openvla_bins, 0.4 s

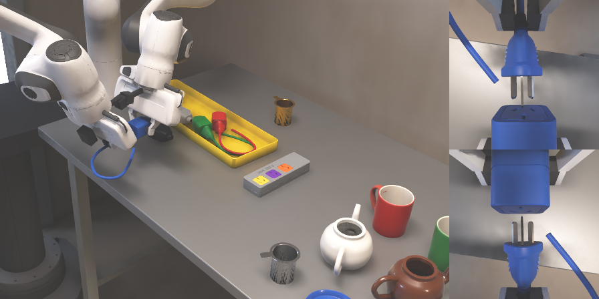R -274 -18 1409, 19 65 73, 77 36 -52, 10. L -207 -59 1486, -25 93 28, -77 -36 52, 42. Camera 861, 4 -85 -53

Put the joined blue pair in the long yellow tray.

128 126 130 127 127 132 1 128 128 128 128 128 128 101
